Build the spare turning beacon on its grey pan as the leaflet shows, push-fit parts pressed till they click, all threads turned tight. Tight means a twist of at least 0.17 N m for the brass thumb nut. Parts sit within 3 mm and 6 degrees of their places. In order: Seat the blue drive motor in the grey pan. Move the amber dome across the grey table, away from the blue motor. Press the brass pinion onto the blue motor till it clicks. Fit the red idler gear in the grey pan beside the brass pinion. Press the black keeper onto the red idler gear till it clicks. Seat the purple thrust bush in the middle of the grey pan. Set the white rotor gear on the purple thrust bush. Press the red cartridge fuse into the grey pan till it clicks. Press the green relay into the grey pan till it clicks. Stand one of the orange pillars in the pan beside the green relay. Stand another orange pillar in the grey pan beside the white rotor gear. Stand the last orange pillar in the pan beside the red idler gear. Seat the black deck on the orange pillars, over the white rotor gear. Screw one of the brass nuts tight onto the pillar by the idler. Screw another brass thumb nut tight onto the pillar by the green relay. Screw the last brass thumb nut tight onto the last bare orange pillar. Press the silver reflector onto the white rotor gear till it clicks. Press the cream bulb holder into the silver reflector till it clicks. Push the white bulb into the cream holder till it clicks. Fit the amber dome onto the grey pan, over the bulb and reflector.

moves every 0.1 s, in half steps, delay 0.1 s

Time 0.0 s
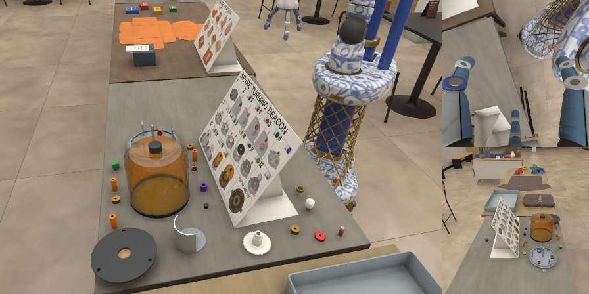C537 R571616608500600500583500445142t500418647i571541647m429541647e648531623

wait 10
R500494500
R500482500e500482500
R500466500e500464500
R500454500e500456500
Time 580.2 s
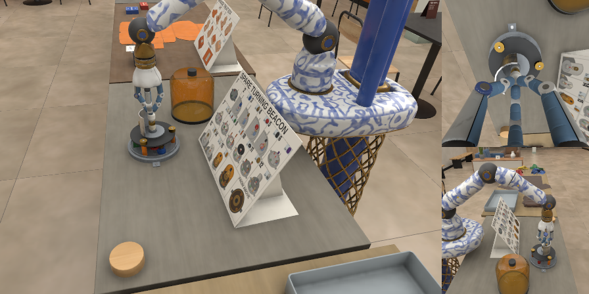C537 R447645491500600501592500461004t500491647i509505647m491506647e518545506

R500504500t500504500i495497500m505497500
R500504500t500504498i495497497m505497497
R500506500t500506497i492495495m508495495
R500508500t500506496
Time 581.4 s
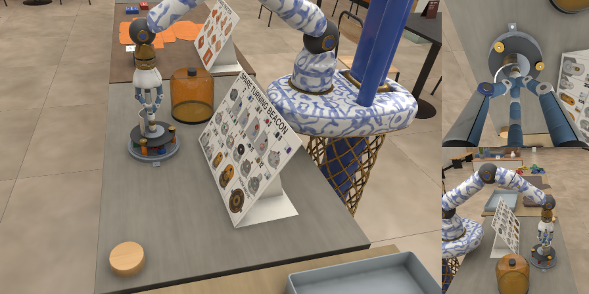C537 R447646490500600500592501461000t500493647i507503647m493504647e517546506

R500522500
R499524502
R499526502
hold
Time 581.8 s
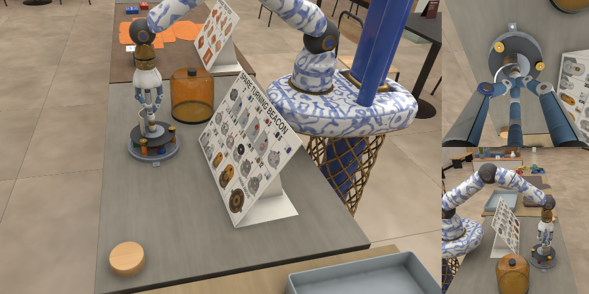C537 R447646490499600500592501461000t500493646i507503646m493504646e517546506

R500526500i492496496
R499528502
R499530502
hold
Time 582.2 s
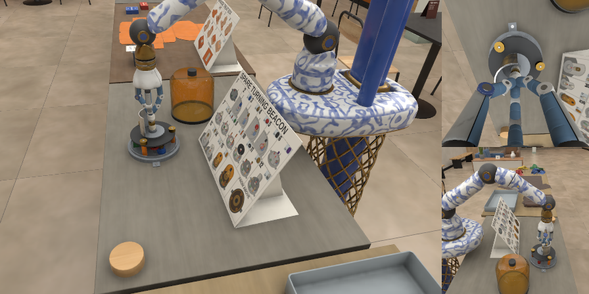C537 R447646490499600500592501461000t500494646i508504647m493504646e517546506

hold
R502506505501502498500t500502498i495497497m505497497
R505482510501506498500t500491501i505503500m495503500
R514464531500520500500t500478501i517510501m483510501
R527454553500536500500t500475501i521512501m479512501
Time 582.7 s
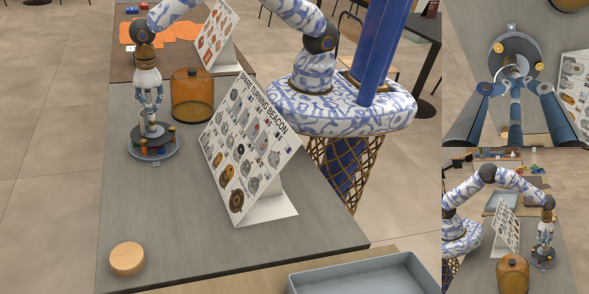C537 R447645491500600500591500459001t500492646i508504646m492504646e518545506

R536460574500552500500t500483500
R542468588501562498500
R546470594499564497500
R546470594501566498500
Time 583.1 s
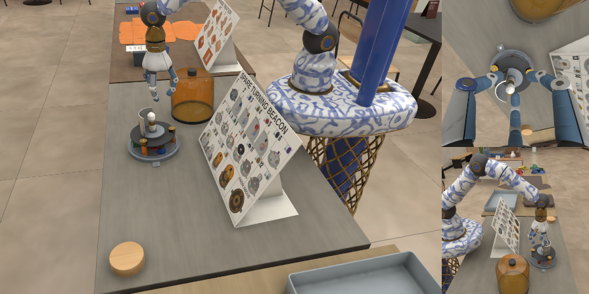C537 R455637506500600500571500430047t500468647i527516647m473516647e526534512

R545472592501566498500e539466517
R547472592501566498500
R546470594501564498500
R544472593501564498500
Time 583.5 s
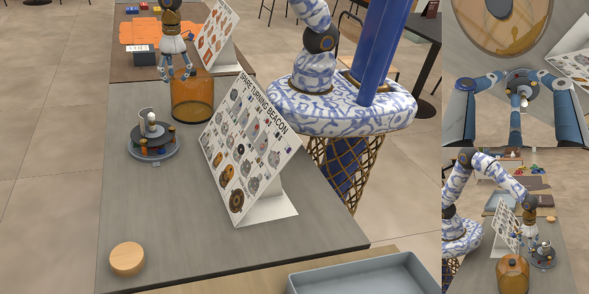C537 R465630526500600499529499404049t500467647i529516647m472516647e534526517

R543474589501562498500
R541478584501558498500
R531494565501544498500
R521512542501530498500
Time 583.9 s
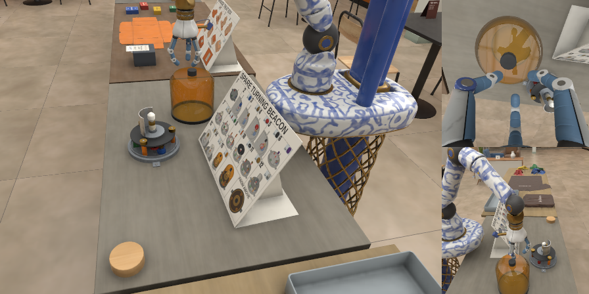C537 R475625545500600499483499401049t500467647i529516647m472516647e541522522

R509518521501516498500
R504512508
R501506503
hold
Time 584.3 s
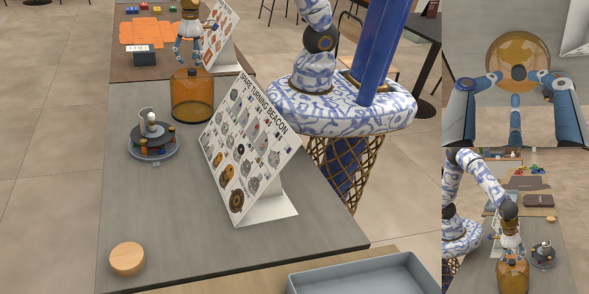C537 R477627551500600499469499405049t500467647i529516647m472516647e540522523

hold
hold
hold
R502508494
R505518491502500501500
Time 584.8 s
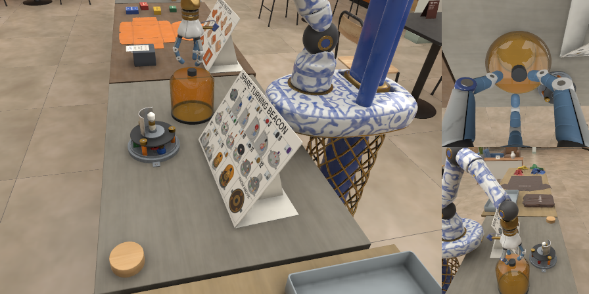C537 R478628551500600499469499405049t500467647i529516647m472516647e540522523

R505532491
R505542491
R504538495
R503526499
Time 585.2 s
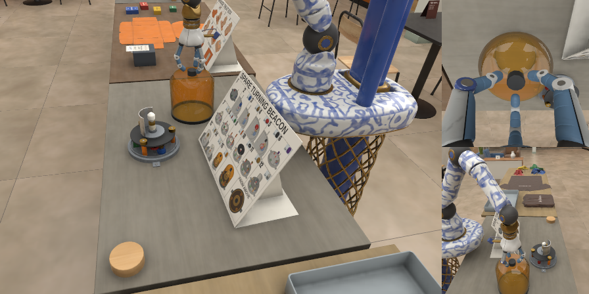C537 R479635549500600500469500405049t500467647i529516647m472516647e538523523

R500512500
hold
R500500500
hold
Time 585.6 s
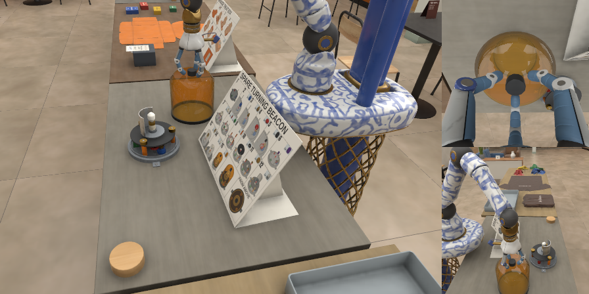C537 R479638549500600500469500405049t500467647i529516647m472516647e537525523

Rt500504500i497498500m503498500
Rt500506500i495497500m505497500
R500498500499498502500t500506500i495497500
Rt500506500i495497500m505497500
